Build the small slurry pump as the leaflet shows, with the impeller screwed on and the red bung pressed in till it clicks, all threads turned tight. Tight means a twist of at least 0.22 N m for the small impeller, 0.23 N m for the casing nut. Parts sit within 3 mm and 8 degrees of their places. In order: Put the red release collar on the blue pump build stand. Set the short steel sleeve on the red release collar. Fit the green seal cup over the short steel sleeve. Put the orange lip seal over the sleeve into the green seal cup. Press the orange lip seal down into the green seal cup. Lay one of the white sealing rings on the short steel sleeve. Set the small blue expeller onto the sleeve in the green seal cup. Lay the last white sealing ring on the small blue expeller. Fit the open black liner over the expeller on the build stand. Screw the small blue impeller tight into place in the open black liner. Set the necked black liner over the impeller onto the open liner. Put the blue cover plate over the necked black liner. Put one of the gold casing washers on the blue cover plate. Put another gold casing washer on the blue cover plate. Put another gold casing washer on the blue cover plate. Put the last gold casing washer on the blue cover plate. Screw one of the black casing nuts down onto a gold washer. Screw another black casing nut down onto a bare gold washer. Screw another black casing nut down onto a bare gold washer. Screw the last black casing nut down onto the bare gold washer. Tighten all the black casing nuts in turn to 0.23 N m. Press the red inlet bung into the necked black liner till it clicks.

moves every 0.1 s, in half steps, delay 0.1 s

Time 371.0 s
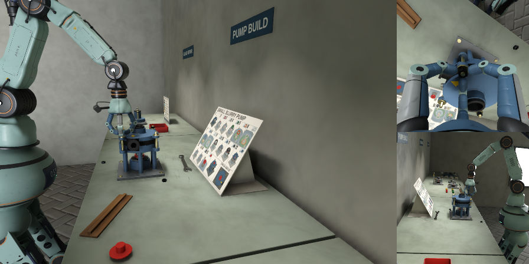C513 R423558487500600500457500590023t500481632i517509632m483510632e357437487

R500500500499432498500
hold
R500500500500496500500
hold
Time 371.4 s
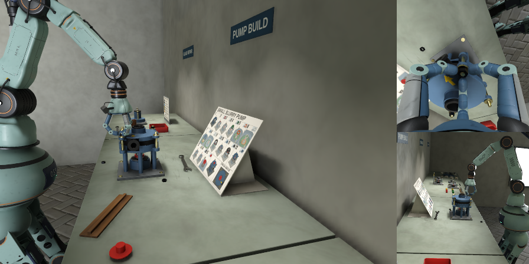C513 R423558487501600500432501573023t500481632i517509632m483510632e357437487

hold
R500500500500502500500t500505500i496498500m504498500
R500500500500506500500
R500500500500510500500m504498500
R500500500500518500500t500504500i496498500m504497500
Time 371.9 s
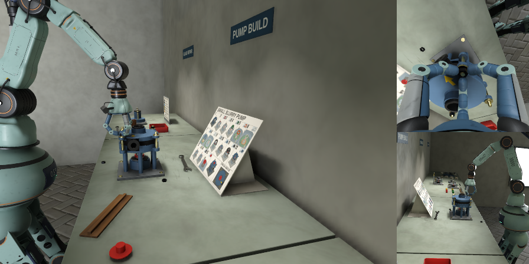C513 R423558487501600500434501575016t500485632i514508632m486508632e357437487

R500500500501554502500t500499500i496498500m500499500
R500502500501594502500t500500499i498499498m502498498
R500502500500610500500t500504497i494497495m506496495
R500502500500614500500t500507495i491495492m510494492
